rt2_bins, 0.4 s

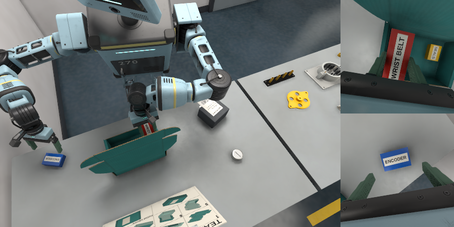R 461 -451 96, 30 -9 -95, -26 -97 1, 110. L 463 13 136, 34 9 -94, 24 -97 0, 48. Base. Camera 821 56 906, -49 7 -87, 14 99 0

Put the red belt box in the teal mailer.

0 128 128 128 128 128 128 1 131 119 118 128 128 129 170 128 128 128
